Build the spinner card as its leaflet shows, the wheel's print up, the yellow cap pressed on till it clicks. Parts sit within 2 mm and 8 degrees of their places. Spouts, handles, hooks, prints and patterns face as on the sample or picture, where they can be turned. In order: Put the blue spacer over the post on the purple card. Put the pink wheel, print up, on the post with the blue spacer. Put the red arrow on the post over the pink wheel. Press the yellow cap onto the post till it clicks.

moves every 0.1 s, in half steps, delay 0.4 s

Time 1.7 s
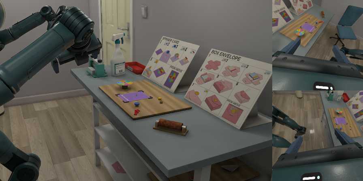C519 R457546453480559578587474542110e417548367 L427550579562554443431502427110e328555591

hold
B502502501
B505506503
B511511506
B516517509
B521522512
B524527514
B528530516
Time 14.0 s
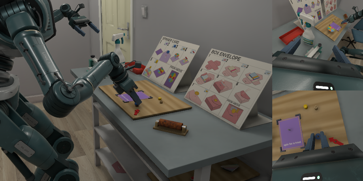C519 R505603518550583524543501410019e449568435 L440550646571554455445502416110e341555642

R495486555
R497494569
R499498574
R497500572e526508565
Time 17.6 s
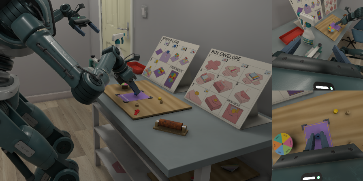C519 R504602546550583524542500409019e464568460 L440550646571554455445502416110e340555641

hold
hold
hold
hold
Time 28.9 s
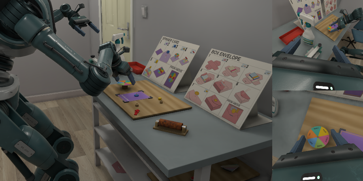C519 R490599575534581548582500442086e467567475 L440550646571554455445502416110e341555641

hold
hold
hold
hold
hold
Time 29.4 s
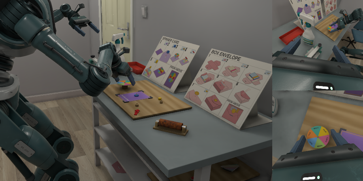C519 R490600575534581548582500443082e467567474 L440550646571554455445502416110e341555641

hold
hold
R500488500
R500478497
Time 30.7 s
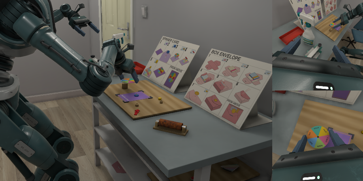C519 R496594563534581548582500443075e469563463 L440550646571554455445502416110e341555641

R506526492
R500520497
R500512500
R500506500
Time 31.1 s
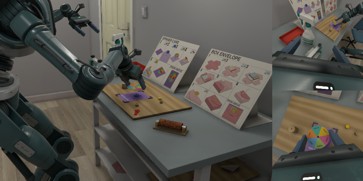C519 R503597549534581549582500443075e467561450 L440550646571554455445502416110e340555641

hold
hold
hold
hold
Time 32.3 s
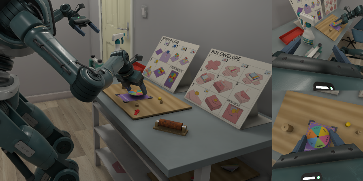C519 R504602548534581548582500443075e465562449 L440550646571554455445502416110e341555641

hold
hold
hold
hold
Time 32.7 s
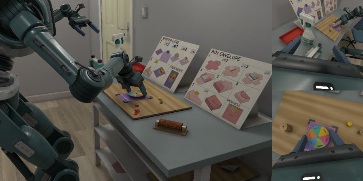C519 R504604549534581548582500443075e465563450 L440550646571554455445502416110e341555641

hold
hold
hold
R500502500
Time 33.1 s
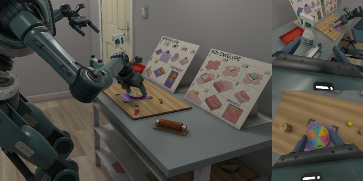C519 R504604549534581548582500443075e465563450 L440550646571554455445502416110e341555641

R500504500500500500507
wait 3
R500498500
R500488500
R500476500
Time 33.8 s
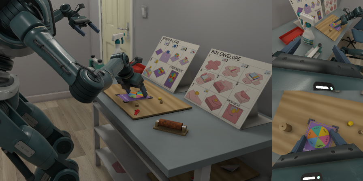C519 R504605549534581548582500443082e465563450 L440550646571554455445502416110e341555641

R500470500
R500474500
R500484500
hold
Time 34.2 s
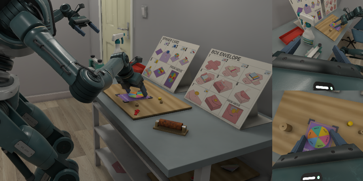C519 R504604549534581548582500443082e465563450 L440550646571554455445502416110e341555641

hold
hold
hold
hold
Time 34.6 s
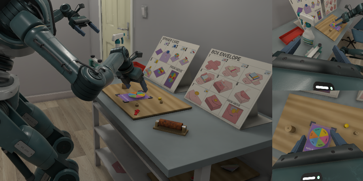C519 R504599549534581548582500443082e466561450 L440550646571554455445502416110e341555641

hold
R500496500
R500492500499498501460
R502490496497494503460
R500488492494488505460e514478495
R499488484493486504460e513474488
R500490473493486504500
R498494456493486504500
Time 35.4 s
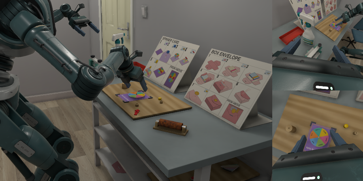C519 R504598549533581548583500444076e467561450 L440550646571554455445502416110e341555641

R499496442493486504500
R498498429493486504500
R498500419493486504500
R497502412491486505500
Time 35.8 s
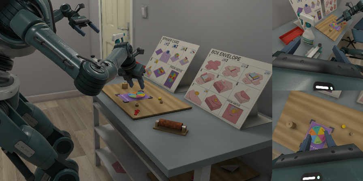C519 R504595545526584547588500452040e469556447 L440550646571554455445502416110e340555641

R497502412491486505500
R498502413493486504500
R499502415493486504500
R497508428491486502500
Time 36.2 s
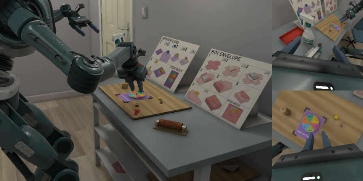C519 R504595530519587545592500462027e466550435 L440550646571554455445502416110e340555641

R496516445491486502500
R499522466494488502500
R499522484496492501500
R500514494
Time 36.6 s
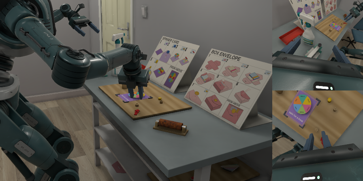C519 R503595510512590541596500472027e459542422 L440550646571554455445502416110e340555641

hold
hold
hold
R500500500
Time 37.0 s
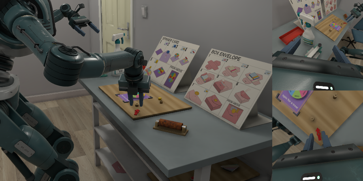C519 R503599502507592538598500481027e457540419 L440550646571554455445502416110e340555641

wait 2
R502512506
R504522510499502501500
R505526509499504501500
R502524506
R501518501
R500512500
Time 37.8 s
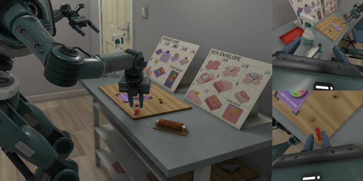C519 R503601502507593537598500481027e457541420 L440550646571554455445502416110e340555641

hold
hold
R499504501500500500488
hold
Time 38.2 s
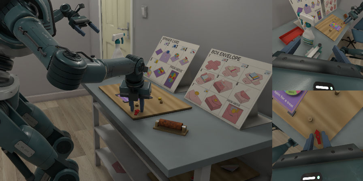C519 R504606503507593536598500479027e458543422 L440550646571554455445502416110e340555641

R500504500
hold
hold
hold
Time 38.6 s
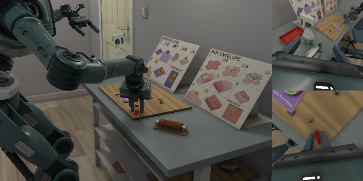C519 R504606503508593536598500479022e457543422 L440550646571554455445502416110e340555641

hold
hold
R500494500
R500482500500504500500
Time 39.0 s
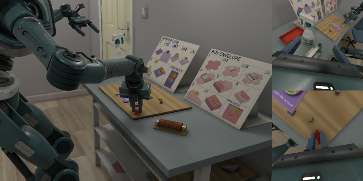C519 R504606503508593537598500479016e457543422 L440550646571554455445502416110e340555641

R503474503500518500500
R502474506500530500500
R503478513501536499500
R505482517500536500500
R502488520500536500500
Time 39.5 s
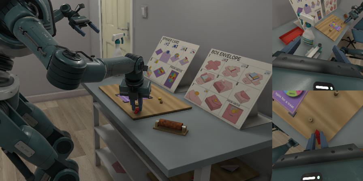C519 R504603503509593536597500476016e457543421 L440551646571554455445502416110e340555641

R503492524499536499500
R503496524500536500500
R503498524500538500500
R502500523500538500500
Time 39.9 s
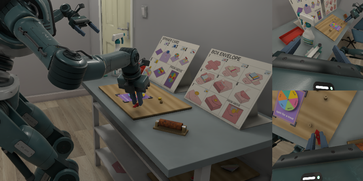C519 R504599506518593533587500451016e458543422 L440550646571554455445502416110e340555641

R500500524500536500500
R500500524500536500500
R503500524499536499500
R503500524499536499500e518518538
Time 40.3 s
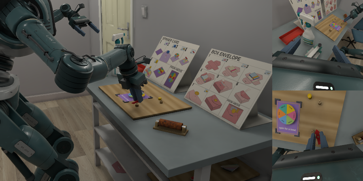C519 R505598512527593526570500428016e461547427 L440550646571554455445502416110e340555641

R502500523500538500500
R502500523500538500500
R500500524500536500500
R500500524501536499500
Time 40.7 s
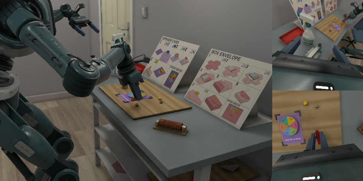C519 R505598517533593517547500412016e464552435 L440550646571554455445502416110e340555641

R502500523501536499500
R502502523500536500500e514510549
R500500524500536500500e523494547
R500498524500536500500e529480544
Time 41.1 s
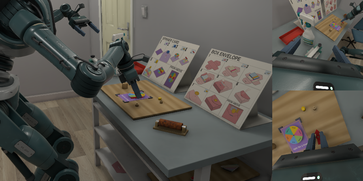C519 R505598522536593508520500402016e467557445 L440550646571554455445502416110e340555642

R500500524500536500500e530474543
R499500523500536500500e527474543
R499500523500536500500e523474544
R499500523500536500500e521472545
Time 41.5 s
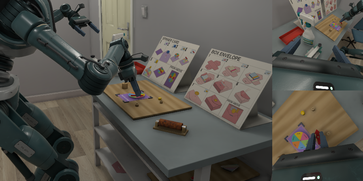C519 R505598528537593497492500400016e470558455 L440551646571554455445502416110e341555642

R500500524500538500500e521472545
R500500524500538500500e520470546
R499500523500536500500e516470545
R499500523500536500500e513470542
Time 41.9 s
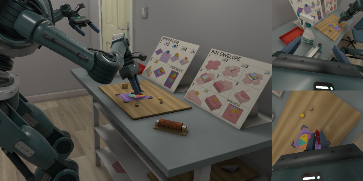C519 R505598533535593487465500407016e476553464 L440550646571554455445502416110e341555642

R500500524500536500500e507480544
R499500525501536499500e502490544
R497504524501536499500e500488543
R497508521500536500500e499490541
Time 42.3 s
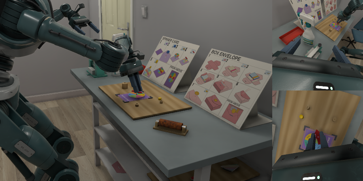C519 R505598538530593477439500420016e480546475 L440550646571554455445502416110e340555642

R499510520500534500500e494502538
R498510513500528500500
R498510504500520500500
R499506501500510500500
